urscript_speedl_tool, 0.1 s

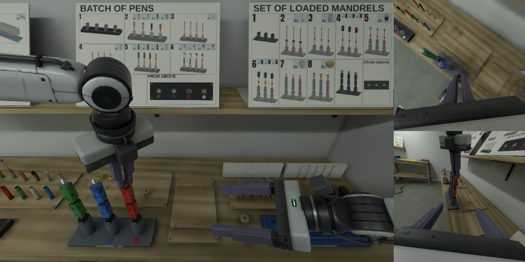R 60 367 259, -89 34 29, 31 0 95, 100. L -176 320 299, -19 96 20, 71 0 70, 10. Base. Head 4 31. Camera 1367, 0 52 86, 100 0 0

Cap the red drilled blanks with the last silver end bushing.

speedl(in_tool([0.000, 0.000, 0.000, 0.00, 0.00, 0.00]), a=5) # right
rq_move(56) # right
speedl(in_tool([0.000, 0.000, 0.000, 0.00, 0.00, 0.00]), a=5) # left
rq_move(210) # left
set_base([0.000, 0.000, 0.00])
set_head([0.00, 0.00])
